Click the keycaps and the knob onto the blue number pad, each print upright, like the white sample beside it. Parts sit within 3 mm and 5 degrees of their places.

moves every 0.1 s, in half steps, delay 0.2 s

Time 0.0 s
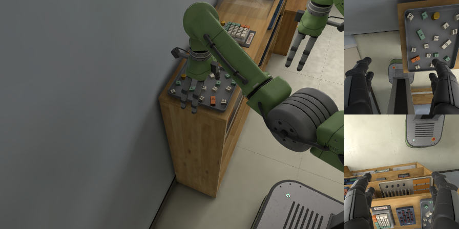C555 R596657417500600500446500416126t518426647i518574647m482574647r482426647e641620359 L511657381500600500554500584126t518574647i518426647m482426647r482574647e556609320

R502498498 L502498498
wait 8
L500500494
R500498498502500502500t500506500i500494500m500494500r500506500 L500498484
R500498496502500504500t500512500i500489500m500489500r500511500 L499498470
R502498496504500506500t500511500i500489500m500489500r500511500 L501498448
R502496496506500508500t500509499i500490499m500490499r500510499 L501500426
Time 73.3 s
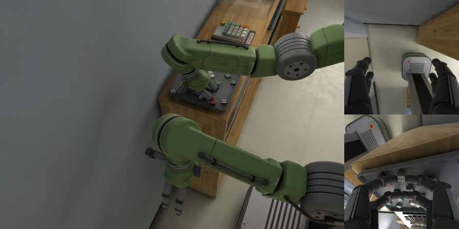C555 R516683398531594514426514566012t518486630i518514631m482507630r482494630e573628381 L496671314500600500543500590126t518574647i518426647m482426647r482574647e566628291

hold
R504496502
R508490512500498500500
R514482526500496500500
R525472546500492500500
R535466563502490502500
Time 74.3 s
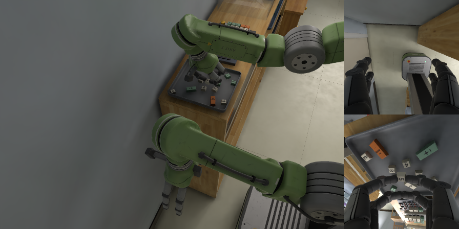C555 R524675415528594517420513559012t518486630i518514631m482507630r482494630e581626386 L496670314500600500543500590126t518574647i518426647m482426647r482574647e566628291

R541498577502486500500
R541500577502488500500
R541500575502488500500
R539498575502488500500
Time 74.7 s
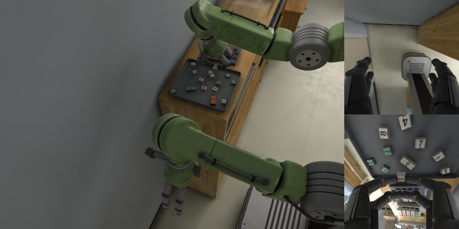C555 R531675429526594520415512551012t518486630i518514631m482507630r482494630e585627389 L496671314500600500543500590126t518574647i518426647m482426647r482574647e566628291

R537498569502488500500
R533496559502490502500
R523496542502492502500
R514496526
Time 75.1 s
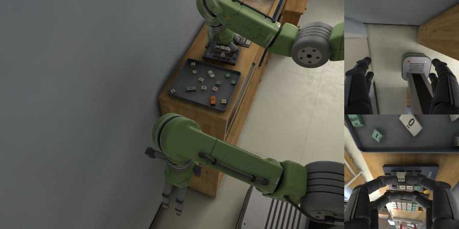C555 R540674446523594523411511543012t518486630i518514631m482507630r482494630e590630394 L496670314500600500543500590126t518574647i518426647m482426647r482574647e566628291

R508496512
hold
hold
R502500498500498500500
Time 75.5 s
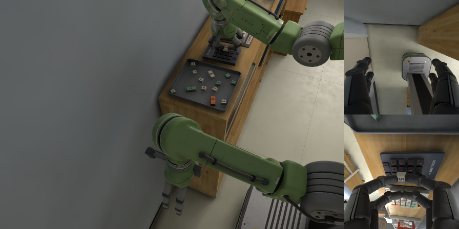C555 R541674450523594524410511542012t518486630i518514631m482507630r482494630e591630395 L496670314500600500543500590126t518574647i518426647m482426647r482574647e566628291

Re502460496
Re502460498
hold
hold
Re502460500
Re502460500
Re502460500
Re502460500
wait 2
R500506498502500500500
R500514498
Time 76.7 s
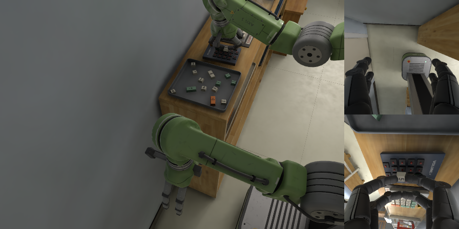C555 R541674450523594524409511541012t518486630i518514631m482507630r482494630e591630394 L496670314500600500543500590126t518574647i518426647m482426647r482574647e566628291

R502518498
R502516500
R502510500
R502504500
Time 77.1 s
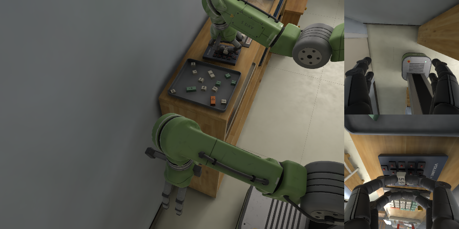C555 R541677450523594525409511541012t518486630i518514631m482507630r482494630e591632394 L496671314500600500543500590126t518574647i518426647m482426647r482574647e566628291

hold
hold
Rt500502499i500496498m500498499r500502499
R502500498502500500500t500501500i500499500m500499500r500501500
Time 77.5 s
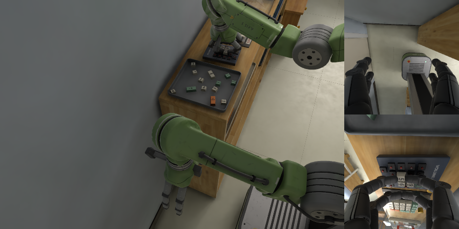C555 R541678450523594525409511541012t518486630i518514631m482507630r482494630e592633394 L496670314500600500543500590126t518574647i518426647m482426647r482574647e566628291

Rt500499500i500501500m500501500r500499500
Rt500498500i500502500
Rt500497500i500503500m500502500r500498500
R502498500t500497500i500503500m500503500r500497500
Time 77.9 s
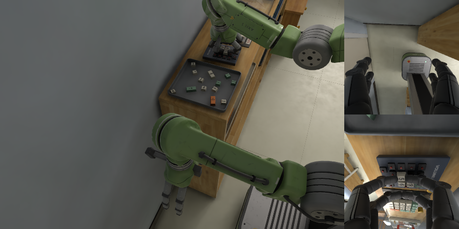C555 R541678450523594526409511541014t518485631i518515631m482508630r482493630e592633394 L496670314500600500543500590126t518574647i518426647m482426647r482574647e566628291

R502488500502500510500i500504501m500503500r500497500
R504480498504500520500t500500499
R506484498504500516500t500501500i500500501m500505500r500494500
R504492498502500508500i500498499
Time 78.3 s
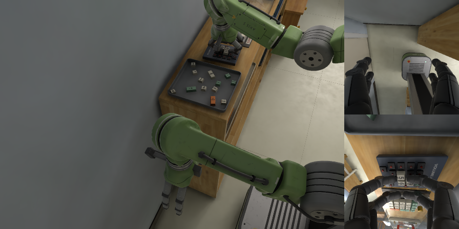C555 R541677450518595527409506541020t518482630i518518631m482510630r482490630e593633393 L495671314500600500543500590126t518574647i518426647m482426647r482574647e566628291

Rm500504501
Rr500498501
Rt500501500i500499500
hold
